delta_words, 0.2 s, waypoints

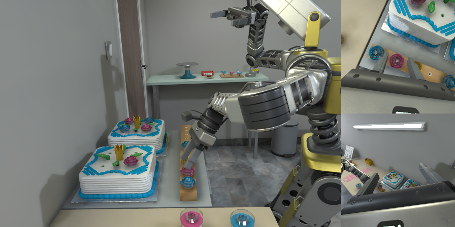R 206 -16 1121, -84 9 -53, -54 -27 80, 110. L 30 411 773, -52 85 -7, -14 0 99, 52. Base. Camera 1344, -2 31 95, 100 5 0

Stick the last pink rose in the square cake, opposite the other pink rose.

L down 11 away 1 tipaway 0
